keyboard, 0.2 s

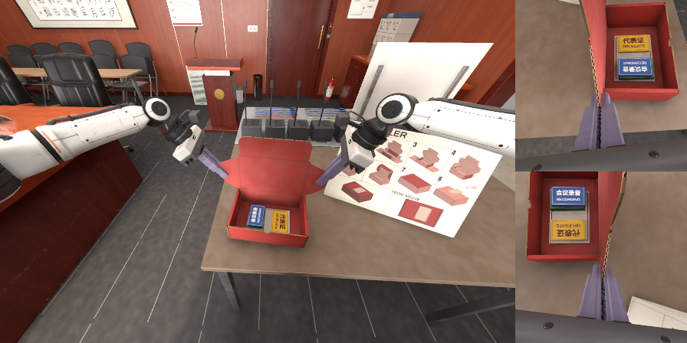R 201 384 386, -36 93 11, 29 0 96, 2. L -113 392 430, 57 82 1, 2 0 -100, 2. Base. Head 3 42. Camera 547, 0 67 74, 100 0 0

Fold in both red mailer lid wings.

R> a4 s6 e14 x2 L> d2 s9 q14 x2
